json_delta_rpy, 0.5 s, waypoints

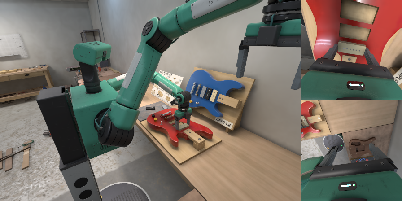R 386 -569 543, 0 0 -100, 0 -100 0, 110. L 541 -109 83, 0 0 -100, 100 0 0, 85. Base. Camera -19 -737 655, 42 81 -41, 87 -49 -6

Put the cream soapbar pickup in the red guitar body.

{"right": {"position": {"x": 0.5, "y": 0.0, "z": -0.2}, "rotation": {"roll": -0.1, "pitch": 0.0, "yaw": 0.0}}, "left": {"position": {"x": 0.7, "y": 0.0, "z": -3.4}, "rotation": {"roll": 0.1, "pitch": -0.1, "yaw": 0.1}, "grip": 0.87}, "base": {"forward": 0.1, "left": -0.1, "turn_left": 0.0}}
